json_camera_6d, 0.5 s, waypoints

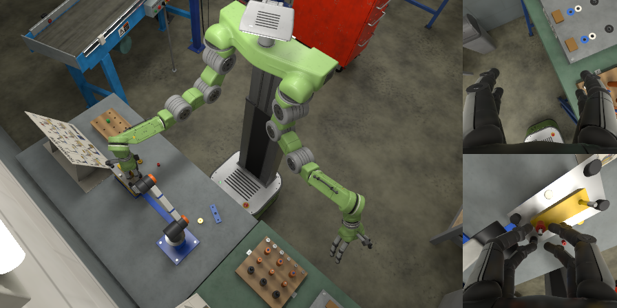R -471 86 1491, -3 51 86, -29 -83 48, 24, tips 19 -18 147, 18 21 147, -18 14 146, -18 -13 146. L 477 384 1239, 20 83 53, -93 33 -18, 126, tips 18 74 147, 18 -74 147, -18 -74 147, -18 74 147. Base. Camera 1505, 4 -51 -86
{"right": {"position": [-0.471, 0.086, 1.491], "rotation": [-0.957, 0.232, -0.173, -0.287, -0.831, 0.476], "gripper": 0.024, "thumb": [0.019, -0.018, 0.147], "index": [0.018, 0.021, 0.147], "middle": [-0.018, 0.014, 0.146], "ring": [-0.018, -0.013, 0.146]}, "left": {"position": [0.477, 0.384, 1.239], "rotation": [0.323, 0.454, -0.830, -0.925, 0.335, -0.177], "gripper": 0.126, "thumb": [0.018, 0.074, 0.147], "index": [0.018, -0.074, 0.147], "middle": [-0.018, -0.074, 0.147], "ring": [-0.018, 0.074, 0.147]}, "base": [0.000, 0.000, 0.000]}

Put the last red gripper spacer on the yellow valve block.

{"right": {"position": [-0.460, 0.056, 1.465], "rotation": [-0.957, 0.232, -0.173, -0.287, -0.831, 0.476], "gripper": 0.029, "thumb": [0.019, -0.022, 0.146], "index": [0.018, 0.022, 0.147], "middle": [-0.018, 0.022, 0.146], "ring": [-0.018, -0.021, 0.147]}, "left": {"position": [0.477, 0.384, 1.239], "rotation": [0.323, 0.454, -0.830, -0.926, 0.334, -0.178], "gripper": 0.126, "thumb": [0.018, 0.074, 0.147], "index": [0.018, -0.074, 0.147], "middle": [-0.018, -0.074, 0.147], "ring": [-0.018, 0.074, 0.147]}, "base": [0.000, 0.000, 0.000]}
